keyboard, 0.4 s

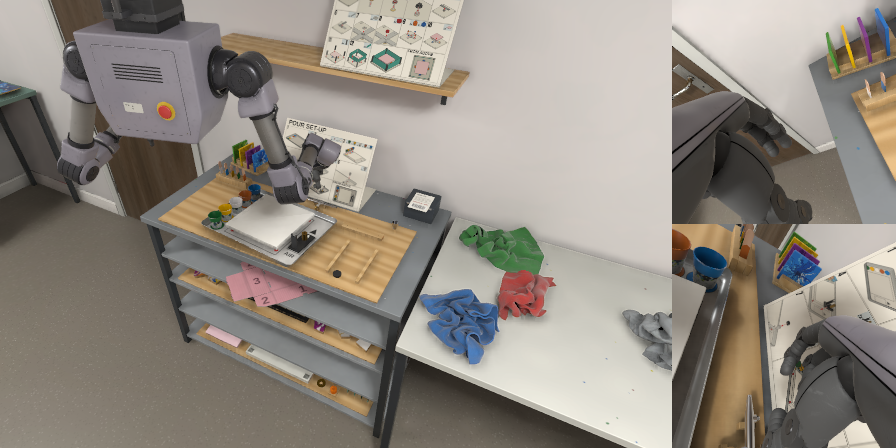R -79 921 1443, 0 100 0, -56 0 83, 20, tips 15 22 109, 23 70 110, 5 43 74, -11 40 66, -27 38 60. L -689 767 1515, -2 100 -9, -20 -9 -98, 57, tips 15 -11 124, 24 -82 125, 5 -83 126, -11 -40 66, -27 -38 60. Base. Camera 1019, 1 61 79, 100 -2 0

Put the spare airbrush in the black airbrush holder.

R> d10 f3 w2 q16 x8 thumb 1 7 -3 index -1 -7 -3 middle 0 0 -1 ring 0 1 -1 little 0 0 -1 L> x1
